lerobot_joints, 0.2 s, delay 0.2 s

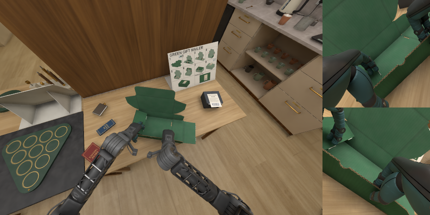R joints 3 13 -50 123 -24 -91 53, 389 -28 842, 8 -1 -100, 99 -11 8, 2, tips 15 37 125, 21 53 126, 4 55 125, -12 54 122. L joints -4 27 -24 131 13 -76 16, 414 135 857, 3 -1 -100, -93 36 -3, 72, tips 15 -3 124, 24 -90 125, 6 -90 125, -10 -40 66. Torso joints 357. Base. Head 0 60. Camera 227 0 1505, 50 0 -87, 0 -100 0
{"right_j1.pos": 2.7, "right_j2.pos": 13.2, "right_j3.pos": -50.2, "right_j4.pos": 123.2, "right_j5.pos": -24.4, "right_j6.pos": -91.4, "right_j7.pos": 53.1, "right_grip.pos": 2, "right_thumb_x.pos": 14.9, "right_thumb_y.pos": 36.9, "right_thumb_z.pos": 124.8, "right_index_x.pos": 21.2, "right_index_y.pos": 52.7, "right_index_z.pos": 126.3, "right_middle_x.pos": 3.9, "right_middle_y.pos": 55.0, "right_middle_z.pos": 125.4, "right_ring_x.pos": -12.4, "right_ring_y.pos": 53.7, "right_ring_z.pos": 122.1, "left_j1.pos": -4.4, "left_j2.pos": 27.0, "left_j3.pos": -23.6, "left_j4.pos": 131.2, "left_j5.pos": 13.4, "left_j6.pos": -76.1, "left_j7.pos": 16.3, "left_grip.pos": 75, "left_thumb_x.pos": 14.9, "left_thumb_y.pos": -3.4, "left_thumb_z.pos": 124.5, "left_index_x.pos": 23.8, "left_index_y.pos": -90.1, "left_index_z.pos": 125.5, "left_middle_x.pos": 6.4, "left_middle_y.pos": -90.0, "left_middle_z.pos": 125.1, "left_ring_x.pos": -9.7, "left_ring_y.pos": -40.0, "left_ring_z.pos": 65.6, "t1.pos": 357.3, "forward.pos": 0.0, "left.pos": 0.0, "turn_left.pos": 0.0, "pan.pos": 0.0, "tilt.pos": 60.0}

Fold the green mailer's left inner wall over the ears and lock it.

{"right_j1.pos": 2.4, "right_j2.pos": 13.4, "right_j3.pos": -50.3, "right_j4.pos": 122.5, "right_j5.pos": -24.5, "right_j6.pos": -90.5, "right_j7.pos": 53.6, "right_grip.pos": 0, "right_thumb_x.pos": 18.9, "right_thumb_y.pos": 66.8, "right_thumb_z.pos": 111.4, "right_index_x.pos": 19.1, "right_index_y.pos": 34.6, "right_index_z.pos": 118.6, "right_middle_x.pos": 4.9, "right_middle_y.pos": 47.5, "right_middle_z.pos": 121.9, "right_ring_x.pos": -12.4, "right_ring_y.pos": 47.2, "right_ring_z.pos": 122.1, "left_j1.pos": -4.5, "left_j2.pos": 27.0, "left_j3.pos": -23.6, "left_j4.pos": 131.2, "left_j5.pos": 13.5, "left_j6.pos": -76.1, "left_j7.pos": 16.4, "left_grip.pos": 75, "left_thumb_x.pos": 15.0, "left_thumb_y.pos": -3.6, "left_thumb_z.pos": 124.2, "left_index_x.pos": 23.7, "left_index_y.pos": -90.2, "left_index_z.pos": 125.5, "left_middle_x.pos": 6.1, "left_middle_y.pos": -89.7, "left_middle_z.pos": 125.2, "left_ring_x.pos": -9.7, "left_ring_y.pos": -39.8, "left_ring_z.pos": 65.7, "t1.pos": 357.1, "forward.pos": 0.0, "left.pos": 0.0, "turn_left.pos": 0.0, "pan.pos": -0.1, "tilt.pos": 60.0}
